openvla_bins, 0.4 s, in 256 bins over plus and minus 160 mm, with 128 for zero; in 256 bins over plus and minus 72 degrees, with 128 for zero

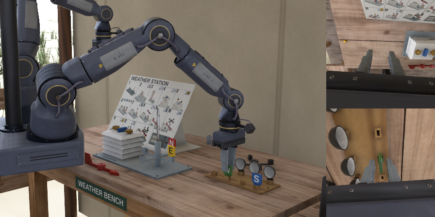R 210 188 1564, -1 98 19, -73 12 -67, 24. L -247 -169 2016, 0 98 19, 64 15 -76, 34. Base. Camera 533, 0 -98 -19

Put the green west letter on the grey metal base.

128 132 129 128 128 127 0 128 128 128 128 128 128 78 128 128 128
